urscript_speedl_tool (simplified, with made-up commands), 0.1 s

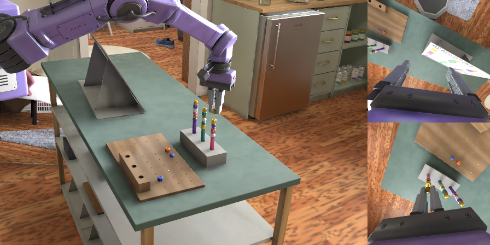R 115 536 1173, 0 100 0, -92 0 39, 12. L -221 319 1485, 0 100 1, -63 0 77, 94. Base. Camera 721, 2 45 89, 100 -4 0

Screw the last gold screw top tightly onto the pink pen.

right: speedl(in_tool([0.003, 0.001, 0.049, 0.00, 0.00, 0.00]), a=5)
right: rq_move(233)
left: speedl(in_tool([0.000, 0.000, 0.000, 0.00, 0.00, 0.00]), a=5)
left: rq_move(0)
set_base([0.000, 0.000, 0.00])
